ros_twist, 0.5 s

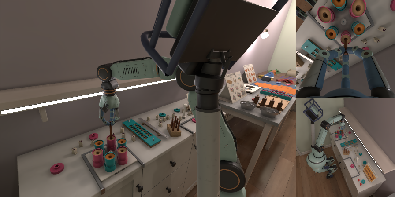R 444 229 176, 0 1 -100, 93 36 0, 6, tips 0 -10 146, 10 6 146, -10 5 146. Base. Camera -148 510 573, 70 -61 -38, -64 -76 5

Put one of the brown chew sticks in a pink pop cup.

twist: {linear: {x: 0.000, y: 0.000, z: -0.095}, angular: {x: 0.00, y: 0.00, z: 0.00}}
gripper: {position: 0.000}
thumb: {thumb_x: 0.000, thumb_y: 0.000, thumb_z: 0.000}
index: {index_x: 0.000, index_y: 0.000, index_z: 0.000}
middle: {middle_x: 0.000, middle_y: 0.000, middle_z: 0.000}
cmd_vel: {linear: {x: 0.000, y: 0.000}, angular: {z: 0.000}}
